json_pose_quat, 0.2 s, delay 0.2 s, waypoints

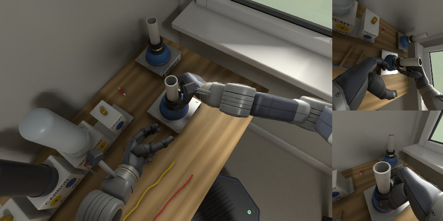R 481 -39 120, 25 53 -81, 91 -42 0, 49, tips 14 3 124, 14 91 126, 7 43 74, -10 40 65, -21 40 59. L 377 69 160, 7 -98 -20, -75 -18 64, 72, tips 15 -3 124, 24 -90 125, 6 -90 125, -10 -40 66, -21 -39 60. Base. Camera 226 90 654, 38 -13 -91, -49 -87 -9
{"right": {"position": [0.481, -0.039, 0.120], "rotation": [0.165, -0.803, -0.511, -0.259], "gripper": 0.049, "thumb": [0.014, 0.003, 0.124], "index": [0.014, 0.091, 0.126], "middle": [0.007, 0.043, 0.074], "ring": [-0.010, 0.040, 0.065], "little": [-0.021, 0.040, 0.059]}, "left": {"position": [0.377, 0.069, 0.160], "rotation": [0.566, 0.715, -0.297, 0.284], "gripper": 0.072, "thumb": [0.015, -0.003, 0.124], "index": [0.024, -0.090, 0.125], "middle": [0.006, -0.090, 0.125], "ring": [-0.010, -0.040, 0.066], "little": [-0.021, -0.039, 0.060]}, "base": [0.000, 0.000, 0.000]}

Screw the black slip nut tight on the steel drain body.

{"right": {"position": [0.451, -0.091, 0.140], "rotation": [0.165, -0.802, -0.514, -0.256], "gripper": 0.050, "thumb": [0.015, 0.003, 0.124], "index": [0.015, 0.092, 0.125], "middle": [0.007, 0.043, 0.073], "little": [-0.021, 0.039, 0.060]}, "left": {"position": [0.377, 0.068, 0.161], "gripper": 0.073, "thumb": [0.014, -0.003, 0.124], "index": [0.024, -0.091, 0.125], "middle": [0.006, -0.091, 0.125], "little": [-0.022, -0.038, 0.059]}, "base": [0.000, 0.000, 0.001]}
